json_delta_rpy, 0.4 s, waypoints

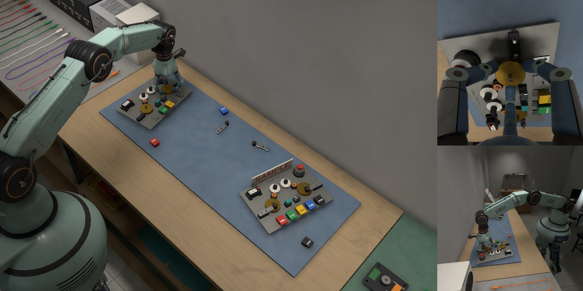R 159 -674 894, -1 -1 -100, -87 48 0, 42, tips 0 -28 146, 25 14 147, -25 15 146. Base. Camera -849 116 2085, 43 -47 -77, -72 -70 2

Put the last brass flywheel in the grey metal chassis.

{"arm": {"position": {"x": 0.0, "y": 0.0, "z": -6.0}, "rotation": {"roll": 0.5, "pitch": -0.6, "yaw": 0.1}, "grip": 0.26, "thumb": {"thumb_x": 0.0, "thumb_y": -0.5, "thumb_z": 0.0}, "index": {"index_x": -0.5, "index_y": 0.0, "index_z": -0.1}, "middle": {"middle_x": 0.5, "middle_y": 0.0, "middle_z": 0.0}}, "base": {"forward": -0.8, "left": 0.1, "turn_left": 0.0}}
